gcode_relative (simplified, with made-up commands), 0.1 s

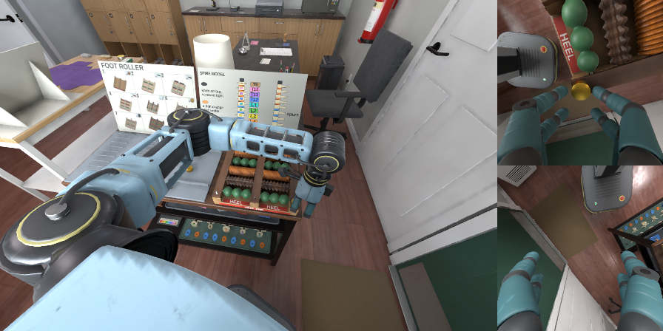R 316 -302 263, 0 0 -100, 16 99 0, 112, tips 19 -66 131, 19 66 131, -19 66 131, -19 -66 131. L 425 50 73, 0 1 -100, 100 10 0, 33, tips 18 25 131, 19 -25 131, -19 -25 131, -19 24 131. Base. Head 33 49. Camera 118 41 550, 55 36 -75, 55 -84 0

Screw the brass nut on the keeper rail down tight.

T2 G91 G1 X2.7 Y1.6 Z0.0 A0.2 B-0.1 C11.5 S32.9
